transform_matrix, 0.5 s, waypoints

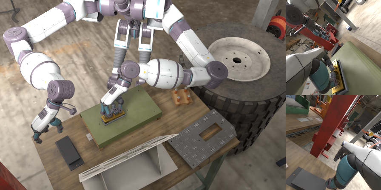R 895 -161 148, 2 -2 -100, 72 -69 2, 49, tips 22 11 153, 22 105 155, 9 54 93. L 705 79 94, 35 15 -92, -72 67 -16, 0, tips 24 -45 133, 28 -67 135, 9 -56 79. Base. Camera 1430 372 1255, -60 -12 -79, -19 98 0
right matrix: 0.695 0.719 0.016 0.895 0.719 -0.695 -0.016 -0.161 0.000 0.023 -1.000 0.148; gripper: 0.049; thumb: 0.022 0.011 0.153; index: 0.022 0.105 0.155; middle: 0.009 0.054 0.093
left matrix: -0.596 -0.723 0.350 0.705 -0.725 0.672 0.154 0.079 -0.346 -0.162 -0.924 0.094; gripper: 0.000; thumb: 0.024 -0.045 0.133; index: 0.028 -0.067 0.135; middle: 0.009 -0.056 0.079
base: 0.000 0.000 0.000

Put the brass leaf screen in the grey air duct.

right matrix: 0.695 0.719 0.016 0.895 0.719 -0.695 -0.016 -0.161 0.000 0.023 -1.000 0.147; thumb: 0.022 0.010 0.153; index: 0.022 0.106 0.155; middle: 0.008 0.054 0.093
left matrix: -0.595 -0.724 0.350 0.701 -0.726 0.671 0.151 0.079 -0.344 -0.164 -0.925 0.084; thumb: 0.025 -0.049 0.131; index: 0.029 -0.063 0.133
